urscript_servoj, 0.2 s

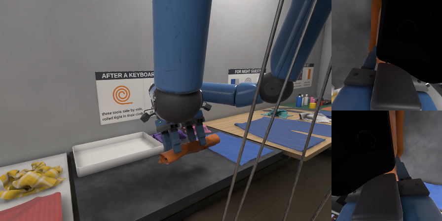R joints -23 9 85 10 -116 -64, 372 -55 123, -40 0 -92, 92 -1 -40, 48. L joints -22 9 86 9 -116 -66, 374 61 123, -39 0 -92, -92 0 39, 50. Torso joints 828. Base. Camera -127 381 388, 84 -50 -20, -51 -86 -4
servoj([-0.3953, 0.1588, 1.4908, 0.1770, -2.0242, -1.1201]) # right
rq_move(125) # right
servoj([-0.3837, 0.1497, 1.5052, 0.1649, -2.0206, -1.1442]) # left
rq_move(119) # left
set_torso([0.828])
set_base([0.000, 0.000, 0.0000])

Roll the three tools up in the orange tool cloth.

servoj([-0.3950, 0.1605, 1.4723, 0.1757, -2.0084, -1.1238]) # right
rq_move(133) # right
servoj([-0.3835, 0.1500, 1.4907, 0.1639, -2.0069, -1.1471]) # left
set_torso([0.834])
